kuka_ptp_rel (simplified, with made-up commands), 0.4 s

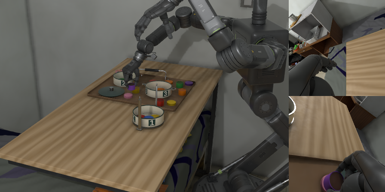R joints 100 46 -121 84 95 -28 5, 581 -236 76, 0 0 -100, 84 54 0, 22, tips 16 21 124, 14 72 125, 7 43 66, -10 40 58, -21 40 53. L joints 107 44 -49 79 68 -109 25, 524 319 493, 0 0 -100, -100 0 0, 96, tips 15 12 123, 21 -106 124, 4 -106 125, -13 -107 122, -28 -104 102. Torso joints 281. Base. Camera 672 1602 832, -8 -91 -41, -100 9 1

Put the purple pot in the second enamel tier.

R: PTP_REL {A1 -1.55, A2 7.94, A3 3.87, A4 -6.00, A5 9.40, A6 -4.09, A7 -14.87}
R: GRIP(7.2)
R: SET_middle({middle_x 0.0, middle_y 1.0, middle_z -1.5})
L: PTP_REL {A1 -0.60, A2 0.21, A3 -0.05, A4 0.36, A5 0.01, A6 0.34, A7 0.14}
SET_torso({t1 3.1})
